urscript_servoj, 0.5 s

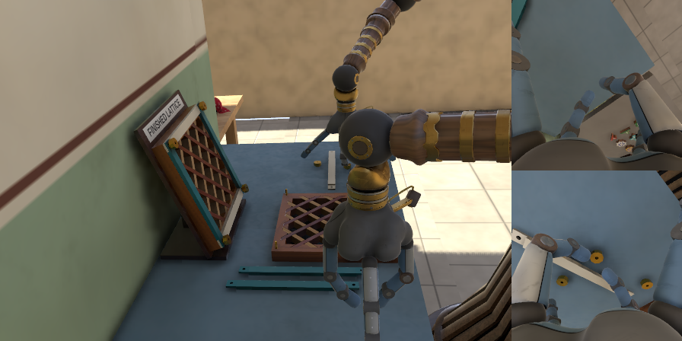R joints 65 73 -128 113 56 -65 -19, 487 -301 28, 0 0 -100, 16 99 0, 35, tips 0 -28 163, 146 0 158, 0 27 163, -145 0 158. L joints 95 71 -105 111 67 -84 19, 480 561 170, 0 0 -100, -100 1 0, 19, tips 0 19 179, 144 0 159, 0 -19 179, -146 0 158. Torso joints 509. Base. Camera 527 1216 713, 16 -89 -42, -99 -13 -9
servoj([1.1351, 1.2664, -2.2412, 1.9762, 0.9772, -1.1295, -0.3248]) # right
rq_move(209) # right
set_thumb([0.000, -0.028, 0.163]) # right
set_index([0.146, 0.000, 0.158]) # right
set_middle([0.000, 0.027, 0.163]) # right
set_ring([-0.145, 0.000, 0.158]) # right
servoj([1.6638, 1.2442, -1.8292, 1.9449, 1.1673, -1.4614, 0.3343]) # left
rq_move(231) # left
set_thumb([0.000, 0.019, 0.179]) # left
set_index([0.144, 0.000, 0.159]) # left
set_middle([0.000, -0.019, 0.179]) # left
set_ring([-0.146, 0.000, 0.158]) # left
set_torso([0.509])
set_base([0.000, 0.000, 0.0000])

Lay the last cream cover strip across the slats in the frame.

servoj([1.1340, 1.2577, -2.2499, 1.9642, 0.9667, -1.1222, -0.3277]) # right
set_index([0.145, 0.000, 0.158]) # right
rq_move(230) # left
set_index([0.146, 0.000, 0.157]) # left
